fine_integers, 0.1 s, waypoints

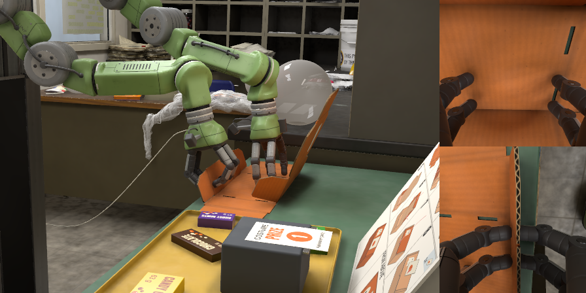R 554 -77 15, 27 0 -96, -96 -1 -27, 1, tips 19 -7 131, 18 10 131, -18 9 131, -18 -8 130. L 652 45 20, 17 -1 -99, 0 100 -1, 93, tips 19 54 147, 18 -55 147, -18 -54 146, -18 54 147. Base. Camera 935 -1198 369, -31 93 -22, 95 32 3
55406,-7709,1539,-20917,20637,-2803,52,1874,-692,13080,1842,960,13051,-1842,923,13094,-1842,-836,13037,65167,4528,2049,7,29718,-129,9263,1854,5398,14672,1842,-5465,14686,-1842,-5407,14619,-1842,5449,14713,0,0,0

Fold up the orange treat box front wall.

55542,-7726,1384,-20923,20613,-2806,45,1865,-314,12673,1842,-157,12497,-1842,-189,12439,-1842,179,12482,64599,4751,406,7,29678,375,7784,1854,5267,14723,1842,-5146,14910,-1842,-5454,14598,-1842,5383,14709,-74,25,0
